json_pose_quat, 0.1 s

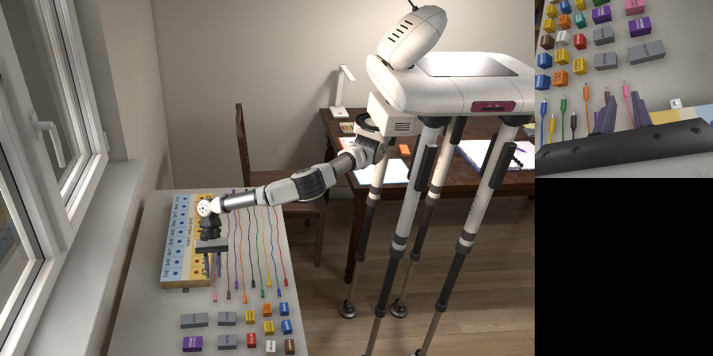R 810 288 842, -4 64 -76, 100 5 -1, 25. Base. Camera 735 1275 1907, -8 -82 -56, -100 8 2
{"arm": {"position": [0.810, 0.288, 0.842], "rotation": [0.251, -0.650, -0.678, -0.233], "gripper": 0.025}, "base": [0.000, 0.000, 0.000]}

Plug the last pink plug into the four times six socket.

{"arm": {"position": [0.811, 0.306, 0.808], "rotation": [0.265, -0.667, -0.643, -0.266]}}
